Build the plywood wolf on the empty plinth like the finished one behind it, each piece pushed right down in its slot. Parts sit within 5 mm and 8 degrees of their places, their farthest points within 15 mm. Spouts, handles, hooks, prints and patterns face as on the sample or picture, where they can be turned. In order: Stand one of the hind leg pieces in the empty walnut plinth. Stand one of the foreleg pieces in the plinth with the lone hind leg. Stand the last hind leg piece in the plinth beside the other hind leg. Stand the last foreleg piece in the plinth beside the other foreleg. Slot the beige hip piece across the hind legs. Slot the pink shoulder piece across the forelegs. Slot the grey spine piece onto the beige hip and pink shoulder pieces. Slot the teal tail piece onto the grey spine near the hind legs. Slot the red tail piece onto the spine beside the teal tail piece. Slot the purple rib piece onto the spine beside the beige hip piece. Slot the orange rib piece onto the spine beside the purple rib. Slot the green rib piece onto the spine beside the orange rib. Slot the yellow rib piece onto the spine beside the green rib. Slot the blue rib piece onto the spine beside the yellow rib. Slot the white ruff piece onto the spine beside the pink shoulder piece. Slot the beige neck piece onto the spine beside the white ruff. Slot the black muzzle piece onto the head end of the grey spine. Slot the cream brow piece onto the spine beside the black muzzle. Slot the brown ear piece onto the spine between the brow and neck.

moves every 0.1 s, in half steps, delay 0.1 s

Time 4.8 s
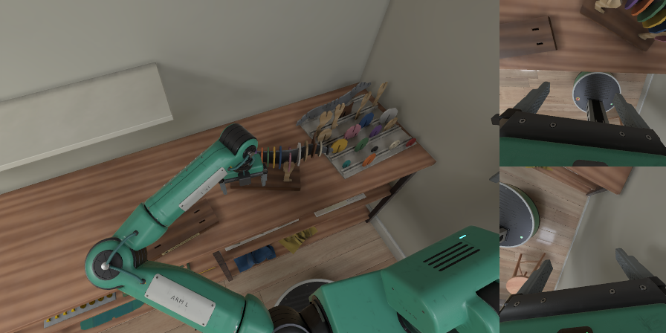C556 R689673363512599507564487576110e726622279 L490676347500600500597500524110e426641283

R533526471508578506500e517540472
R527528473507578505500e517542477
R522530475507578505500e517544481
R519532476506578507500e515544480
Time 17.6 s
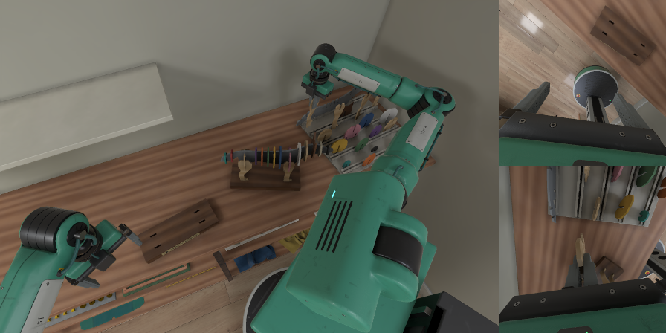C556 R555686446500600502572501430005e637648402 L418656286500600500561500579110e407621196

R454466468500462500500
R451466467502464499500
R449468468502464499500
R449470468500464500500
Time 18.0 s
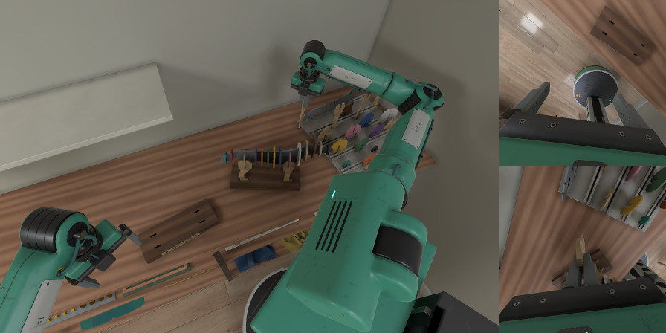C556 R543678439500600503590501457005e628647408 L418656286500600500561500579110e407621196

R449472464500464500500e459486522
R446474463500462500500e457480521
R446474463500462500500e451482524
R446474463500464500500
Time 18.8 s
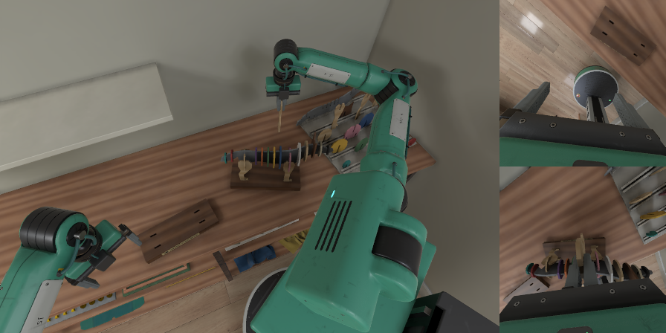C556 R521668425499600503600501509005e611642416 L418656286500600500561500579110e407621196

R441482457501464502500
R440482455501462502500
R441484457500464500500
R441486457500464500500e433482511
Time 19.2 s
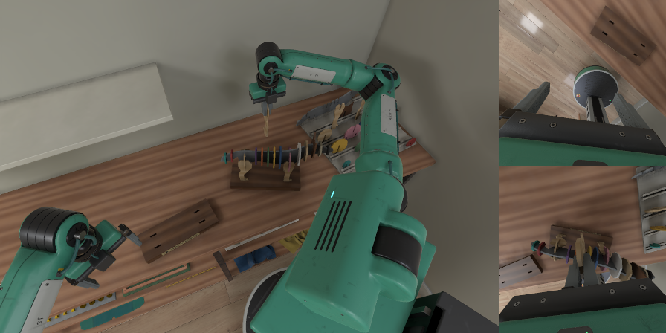C556 R507665415498600503593501536005e599639420 L418656286500600500561500579110e407621196

R439488453498462501500e430482508
R439488453498462501500e429486506
R438492451498464501500e429486504
R438494451500464500500e426488501
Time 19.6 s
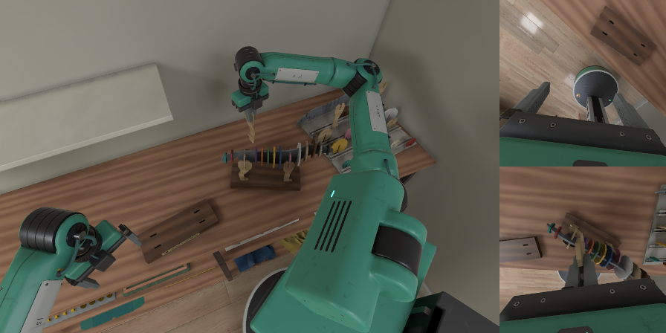C556 R492662405498600502577501563005e580635422 L418656286500600500561500579110e407621196

R439494449500464500500
R438496447497464499500
R439502449497462499500
R439506449500462500500
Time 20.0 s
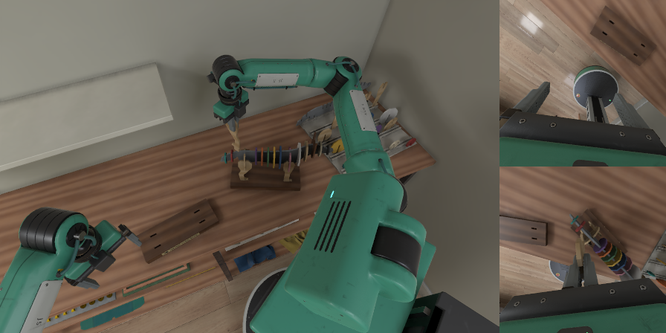C556 R478662394499600500557501582005e564633421 L418656285500600500561500579110e407621196

R443512449500464500500
R446518449499464498500
R447524451497462499500
R451528454498462501500
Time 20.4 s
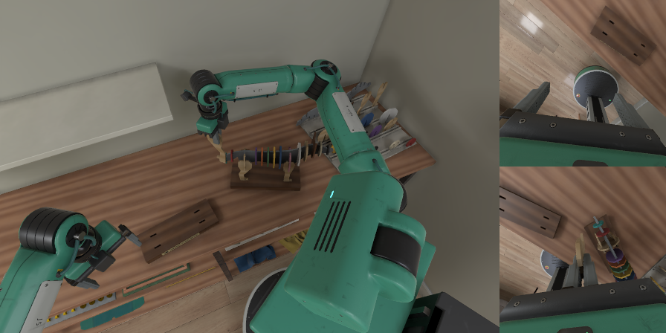C556 R466666384500600499535501594005e552634419 L418656285500600500561500579110e407621196

R453534455500464500500
R456540455500464500500
R459546456500464500500e447516481
R461552457500462500500
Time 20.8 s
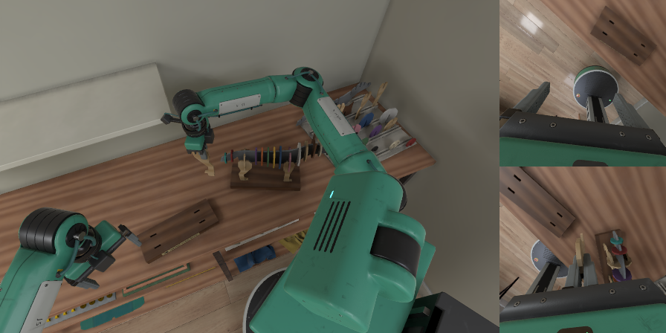C556 R456674374501600499507501600005e539637415 L418656285500600500561500579110e407621196

R462556459498462501500
R463560461498464501500
R466562461501464502500
R465564460501462502500
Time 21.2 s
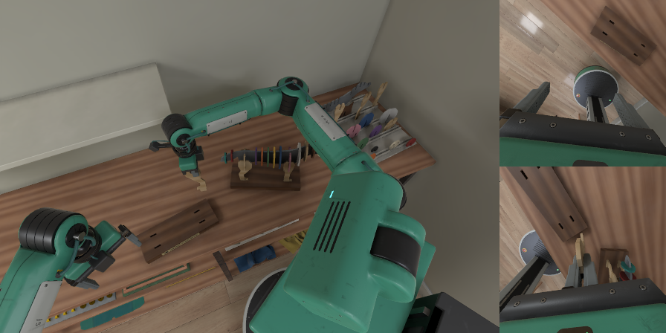C556 R447687365501600499479501598005e529642411 L418656285500600500561500579110e407621196

R465564460500462500500
R469564462500464500500
R474556468498472501500
R482548478498480501500
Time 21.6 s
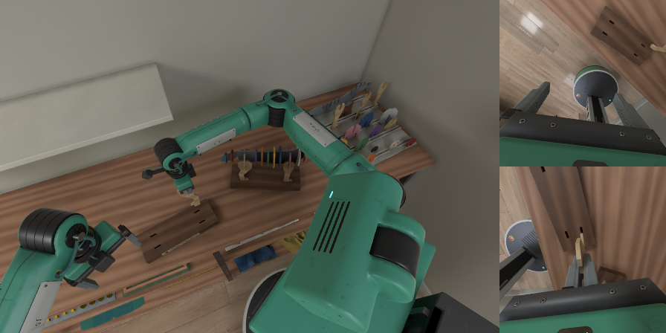C556 R439701357502600500453501588005e519650406 L417656285500600500561500579110e407621196

R492538489501488502500
R501530497501496502500
R504516500
hold
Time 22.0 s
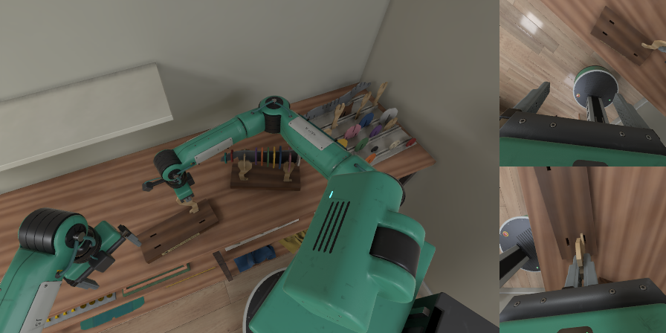C556 R437709355501600500447501585005e516654403 L417656285500600500561500579110e407621196

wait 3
R504498503
R505498504
hold
hold
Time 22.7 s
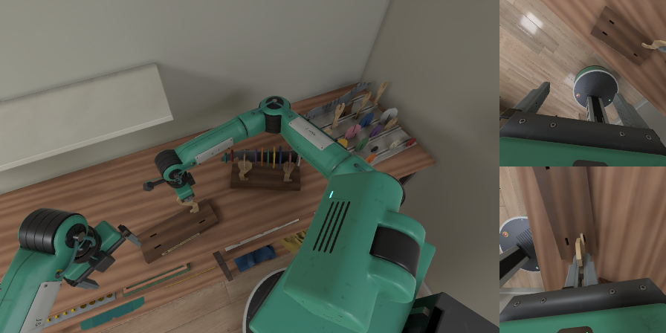C556 R437710355501600500447501585005e516655403 L417656285500600500561500579110e407621196

hold
R505500502
R507502505499500503500
R507504505
R504504503
R502508499
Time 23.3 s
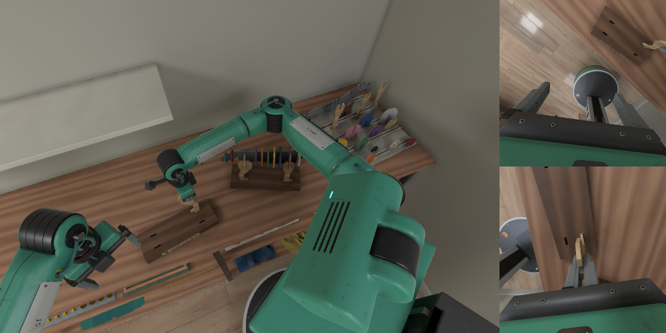C556 R438710356500600499447501585005e518655404 L418656285500600500561500579110e407621196

R502512499
R504520500
R504526500
R504520500
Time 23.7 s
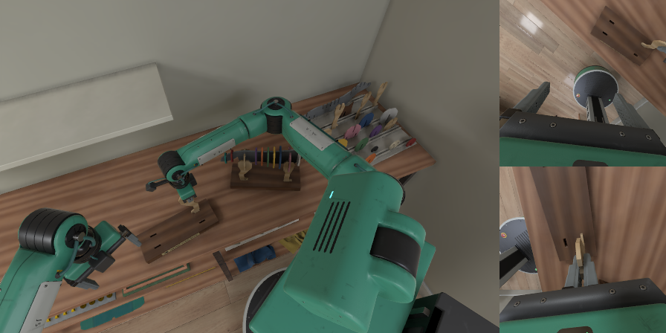C556 R438713356500600500447500585005e518657404 L418656285500600500561500579110e407621196

R504510500500500500500
hold
hold
hold
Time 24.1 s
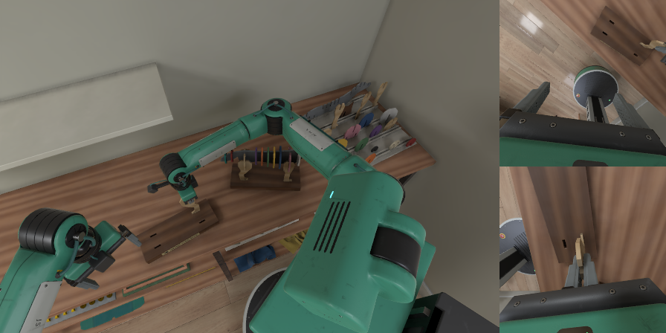C556 R438715356499600500447500585005e518658404 L418656285500600500561500579110e407621196

R504500500500500500510
R504500500500500500509
hold
hold
R502494499
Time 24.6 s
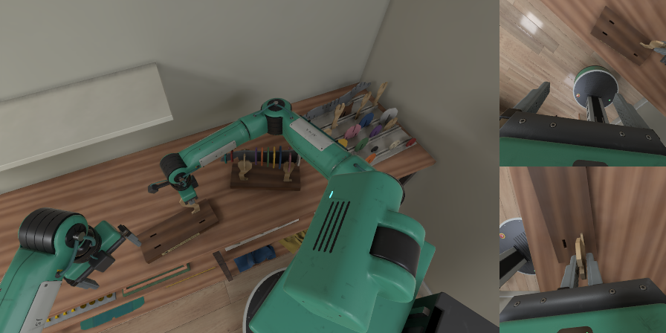C556 R438715356499600500447500585014e518658404 L417656285500600500561500579110e407621196

R502478499
R503456501
R505430502500502500500
R510408506500506500508
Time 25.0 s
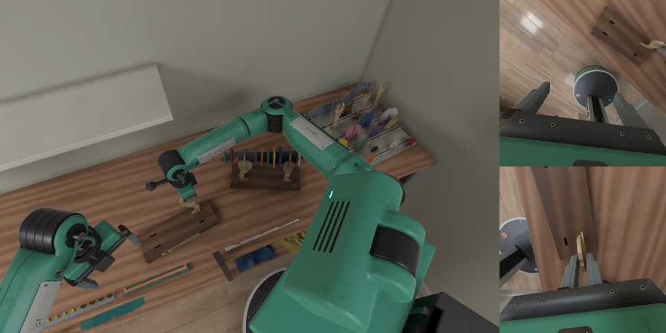C556 R438709356500600500447500585014e518656404 L417656285500600500561500579110e407621196

R526404515500516500500
R545410526500526500500
R558430533500534500500
R563452537500538500500
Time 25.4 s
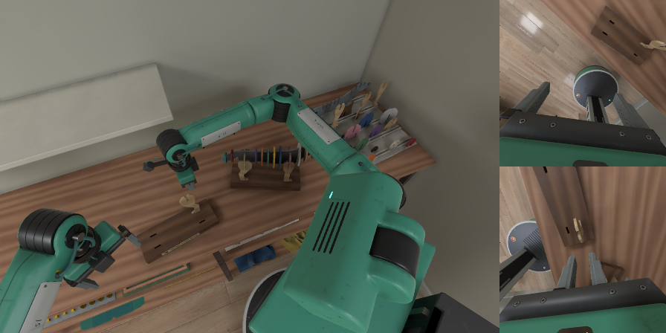C556 R444689360499600500460500592022e523646408 L417656285501600500561500579110e407621196

R563468537499538498500e559482530
R564476536499538498500
R564482536502536499500
R564486536500536500500
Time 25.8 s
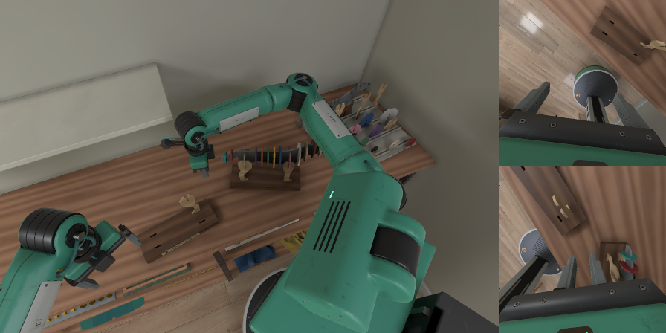C556 R458683368499600500488500599022e536642414 L418656285501600500561500579110e407621196

R566488540500538500500
R567490541499538498500
R568492543499538498500
R569494545500538500500
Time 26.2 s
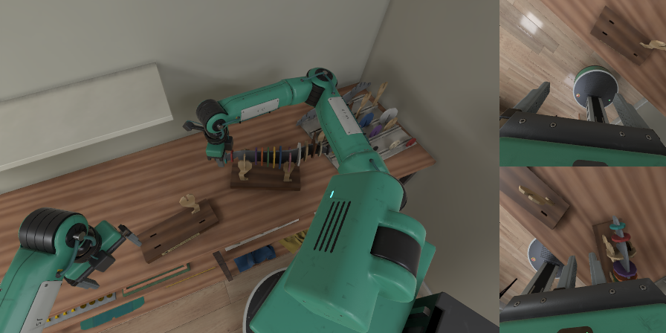C556 R474681378499600500520501598022e556641421 L418656285500600500561500579110e407621196

R573496547502536499500
R574498549502536499500
R575500551500538500500e590500504
R576502553500538500500
